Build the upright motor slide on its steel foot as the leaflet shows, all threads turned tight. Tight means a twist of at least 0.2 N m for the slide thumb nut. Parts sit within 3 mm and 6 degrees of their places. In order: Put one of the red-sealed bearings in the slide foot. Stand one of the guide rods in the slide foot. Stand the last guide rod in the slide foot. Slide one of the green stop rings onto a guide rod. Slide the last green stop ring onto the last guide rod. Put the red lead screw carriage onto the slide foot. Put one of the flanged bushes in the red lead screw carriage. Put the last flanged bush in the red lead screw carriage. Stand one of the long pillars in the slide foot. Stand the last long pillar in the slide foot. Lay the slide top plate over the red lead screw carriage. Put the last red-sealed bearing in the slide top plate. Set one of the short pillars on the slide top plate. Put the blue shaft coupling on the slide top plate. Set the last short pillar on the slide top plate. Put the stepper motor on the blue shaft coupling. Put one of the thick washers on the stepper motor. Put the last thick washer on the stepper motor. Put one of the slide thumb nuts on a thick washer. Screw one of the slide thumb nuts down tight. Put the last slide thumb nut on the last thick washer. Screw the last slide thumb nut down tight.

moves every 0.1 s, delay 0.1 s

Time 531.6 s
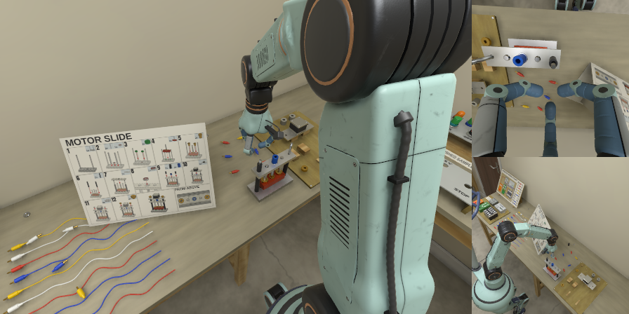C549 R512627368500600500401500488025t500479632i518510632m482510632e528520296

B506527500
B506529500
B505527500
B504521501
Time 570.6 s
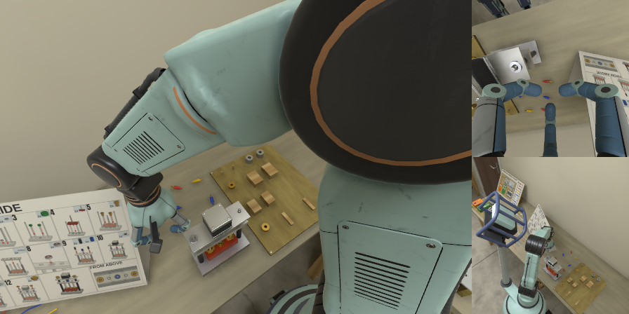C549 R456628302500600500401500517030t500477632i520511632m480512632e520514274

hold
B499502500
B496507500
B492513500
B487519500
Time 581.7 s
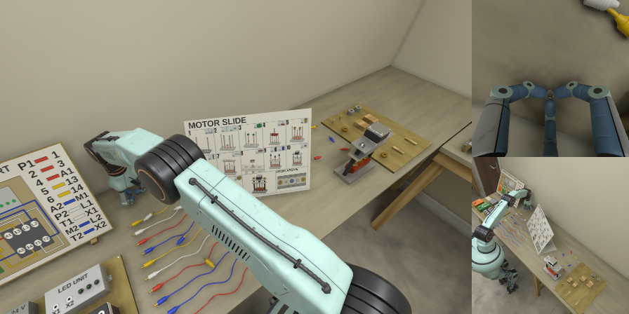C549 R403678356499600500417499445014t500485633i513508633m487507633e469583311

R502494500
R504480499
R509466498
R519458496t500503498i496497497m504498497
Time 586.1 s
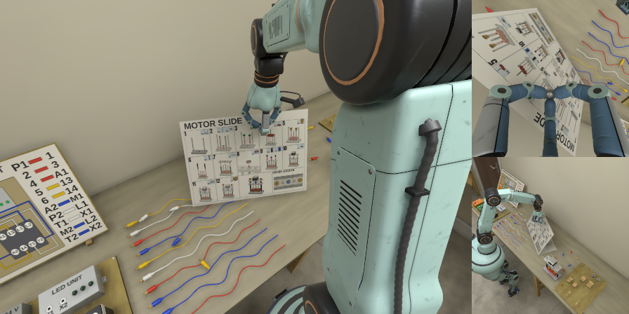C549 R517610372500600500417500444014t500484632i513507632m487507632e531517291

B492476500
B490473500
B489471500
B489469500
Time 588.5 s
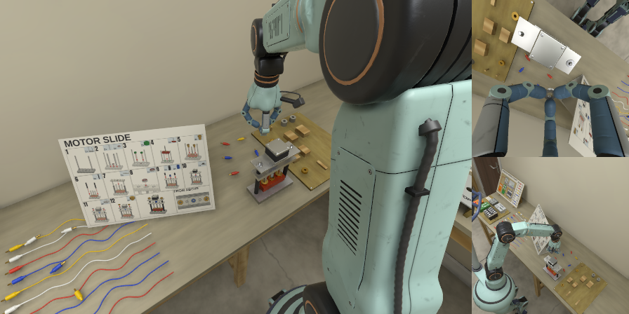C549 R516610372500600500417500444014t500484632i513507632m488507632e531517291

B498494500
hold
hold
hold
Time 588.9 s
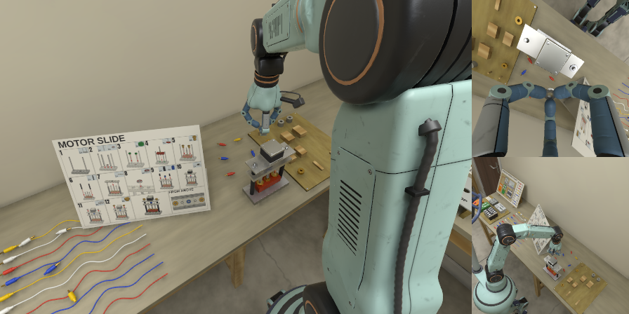C549 R516610372500600500417500444014t500484632i513507632m488507632e531517291

hold
hold
hold
hold
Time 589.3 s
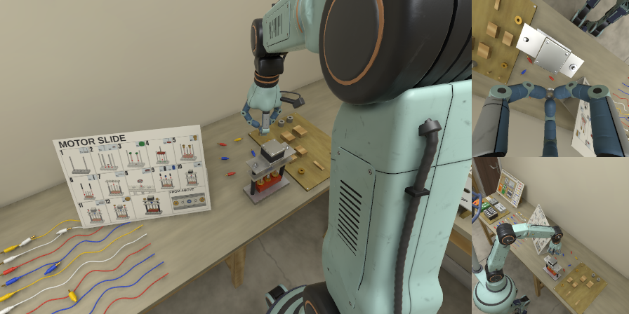C549 R517610372500600500417500444014t500484632i513507632m488507632e531517291

R508495501
R518492502
R530503503
R540518504
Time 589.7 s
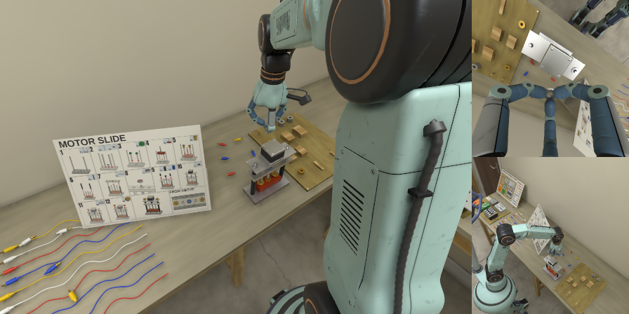C549 R522608372500600500417500444014t500484632i513507632m488507632e532517291

R541528505
R537531504
R524532502
R511529501
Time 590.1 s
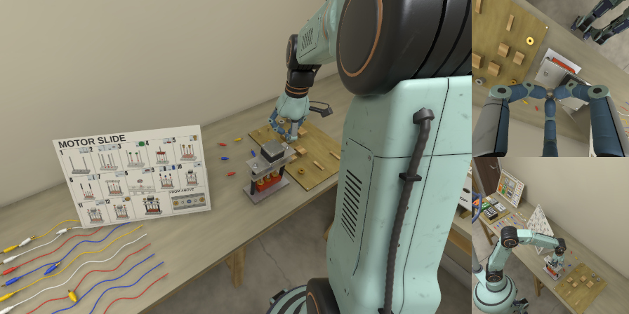C549 R538620374500600500417500445014t500484632i513507632m488507632e536518296

R504518500t500510493i489490490m511492492
R501506500
R500500500500501500500
hold
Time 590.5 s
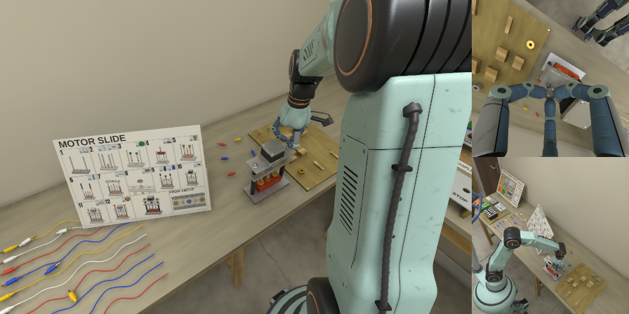C549 R540626375500600500417500445014t500484632i513507632m488506632e537520299

hold
R499506501
R499512503
R499512502
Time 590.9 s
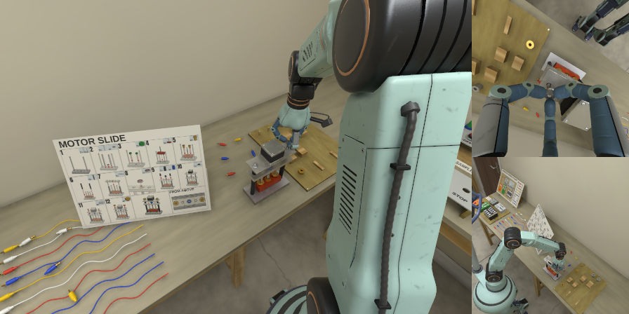C549 R540628375500600500416500445014t500484632i513507632m488506632e537521300

R499509501
R500507500
R500506500
hold
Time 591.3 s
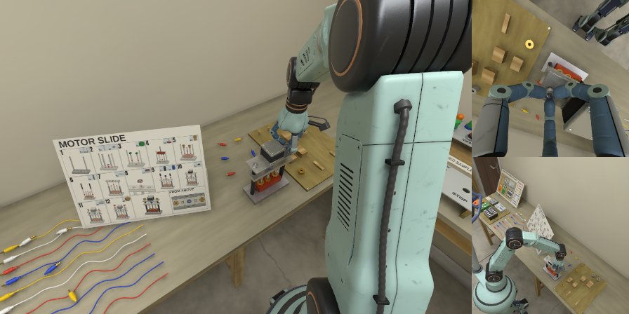C549 R540631376500600500416500445014t500484632i514505631m487506632e537522303

hold
hold
hold
R499504501i488493491m512493490
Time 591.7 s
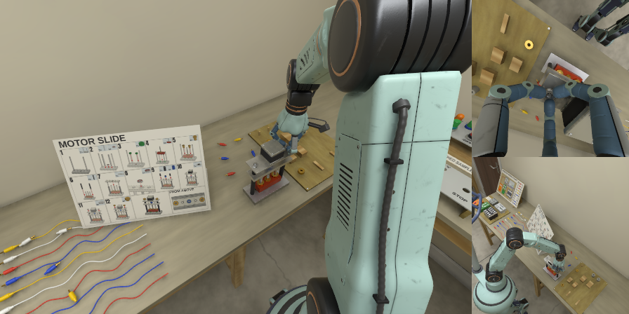C549 R540632375500600500416500445014t500484632i514505631m487506632e537522303

R499507501
R499506501
hold
hold
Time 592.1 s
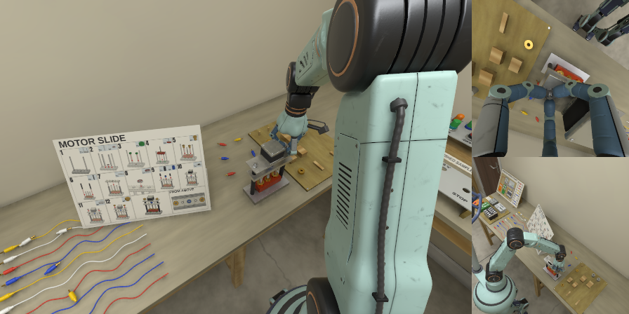C549 R540634376500600500416500445014t500484632i514505632m487506632e537523304

Rt500505497i493497496m506497496
Rt500499500i499500500m501500500
Rt500498500i502501500m498501500
Rt500496500i504503500m496502500
Rt500490501i509507501m489506501
Rt500490501i508507501m491506501
Rt500492501i506506501m492506501
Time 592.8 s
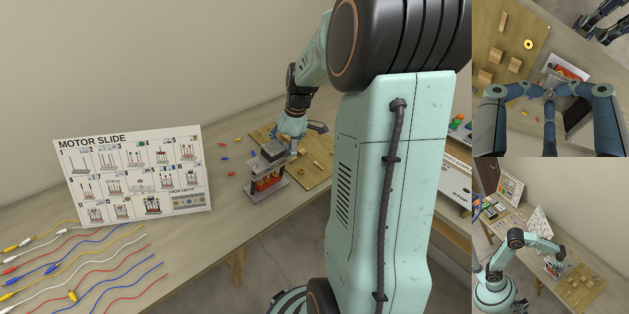C549 R540635375500600500416500445027t500477632i520508632m482509632e537523304

Rt500498501i504505501m495505501
Rt500501500i502504501
hold
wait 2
R502494500500499500500
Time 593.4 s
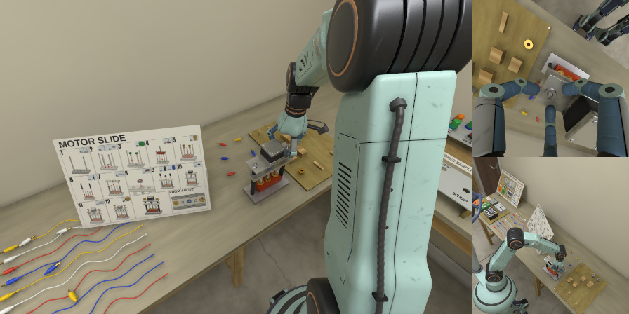C549 R540634376500600500416500445038t500474633i523514632m476514632e537523304

R506481502m500501501
R517482505500498500500i499499500m501499500
R532499509500495500500
R541519512500494500500i499498500m502498500
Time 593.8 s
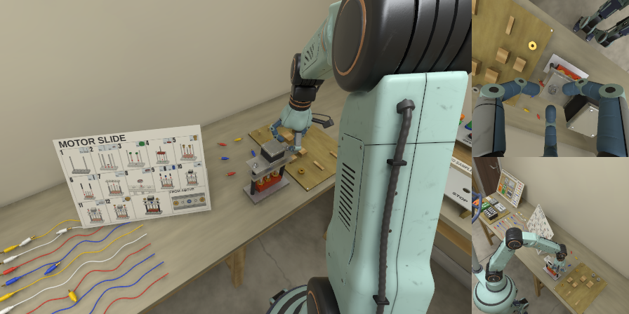C549 R543629377500600500417500444039t500474633i524515633m476515633e538522302

R539531512500495500500
R529536509500496499500
R518539505500497499500
R509541502
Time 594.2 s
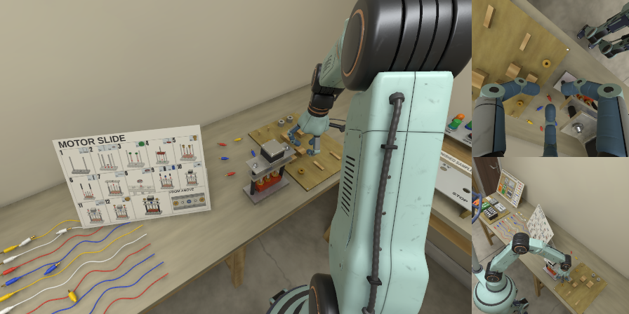C549 R559640381500600500422499438036t500474633i523513633m478513633e544528312

R503541501
R500539500
R500534500
R500523500
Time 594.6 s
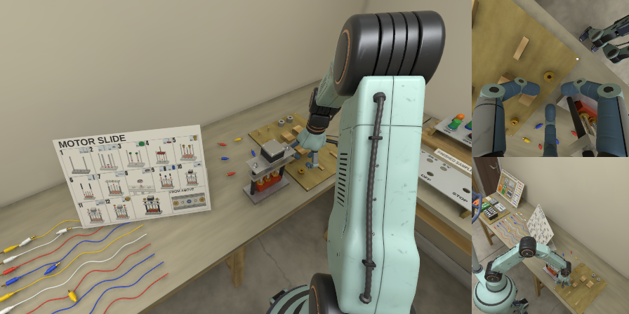C549 R561658382500600499423500436036t500474633i523513633m478513633e547536321

R500511500
hold
hold
hold
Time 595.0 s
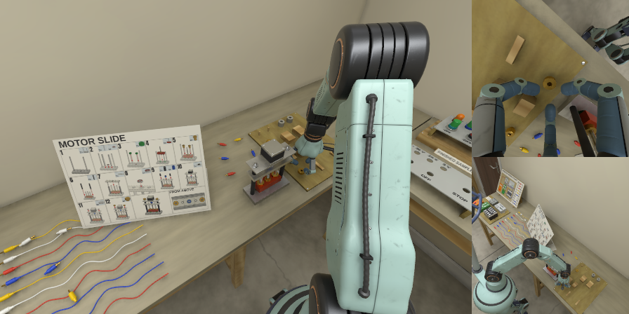C549 R562665382500600500423500437036t500474633i523513633m478513633e547539324

hold
R500508500
R501516501
R501520501
R501519500
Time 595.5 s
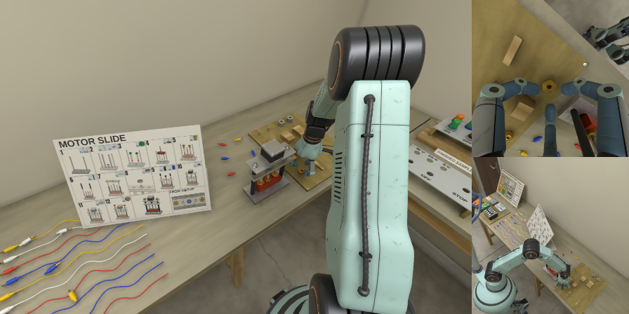C549 R562668382500600500423500437036t500474633i523513633m478513633e548541326

R500515500
R500511500
hold
hold
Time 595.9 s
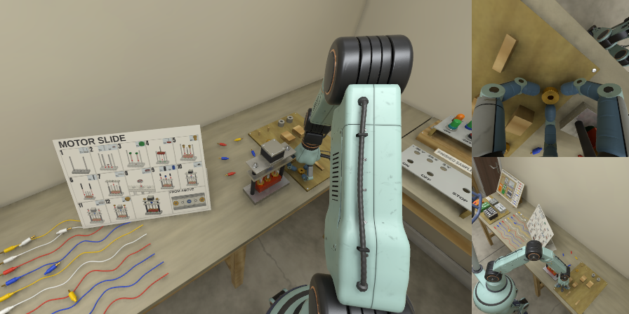C549 R562675382500600500423500437036t500474633i523513633m478513633e548545329

R500500500
hold
Rt500504500i495498500m505497500
hold
Rt500504500i495497500m505497500
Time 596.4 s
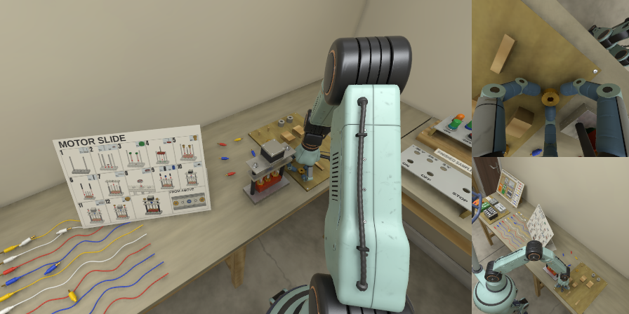C549 R562675382500600500423500437032t500476633i521512633m480512633e548545329

Rt500503500i495497500m505497500
Rt500503500i495497500m505497500
Rt500504500i499500500m503499500
Rt500501499i497498498m503499498
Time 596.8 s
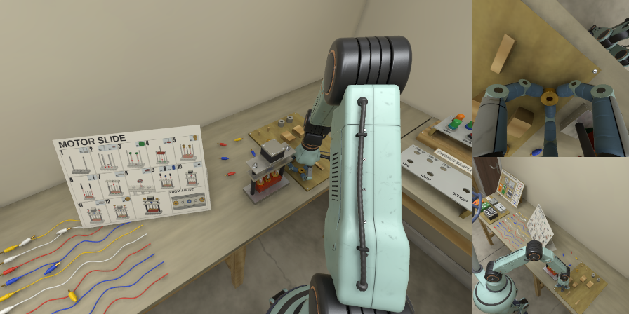C549 R562675382500600500423500437023t500479633i516509634m484509634e548545329

Rt500504497i491495494m509495494
Rt500508494i486492490m513492490
Rt500510494i485492489m515492489
R500499500i486492490
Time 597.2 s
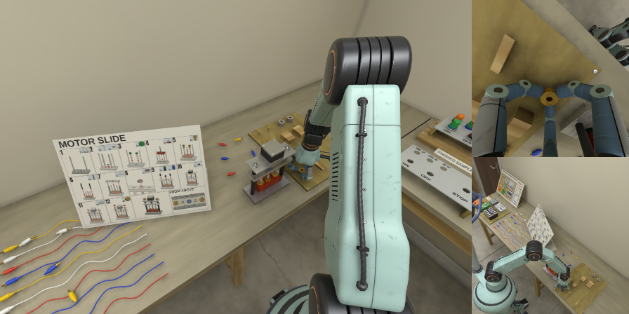C549 R562675382500600500423500437020t500480632i515509632m485508632e548545329

R500493500i487493491m514493490
R500485500
R500473500
R500462500
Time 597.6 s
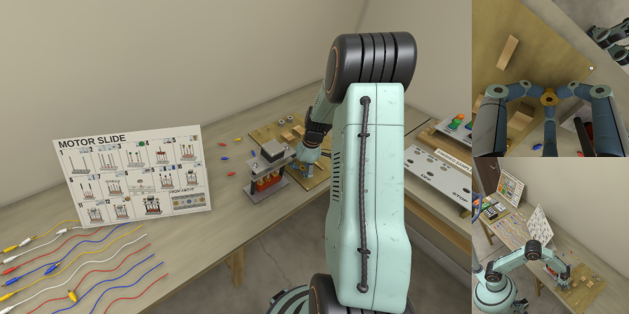C549 R562671382500600500423500437019t500480632i515509632m485507632e548543328

R500454500
R499449500
R495448499500501500500
R489450497
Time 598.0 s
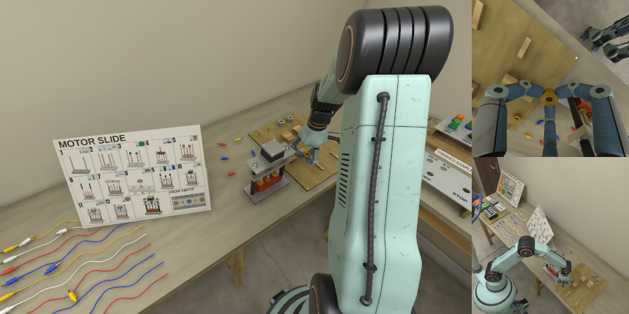C549 R561650382500600500423500437019t500480632i515509632m485507632e546533318

R479453494499503500500
R470458492499504500500
R464462490500505500500
R464468490500505500500
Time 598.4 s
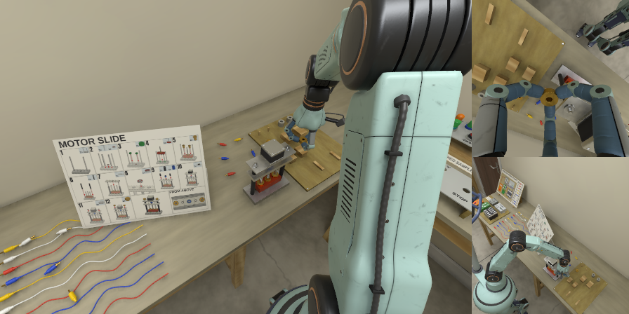C549 R551630379501600500420501440019t500480632i515509632m485507632e541524306

R472485492499504501500
R482503495499502501500
R491507498
Ri488492492
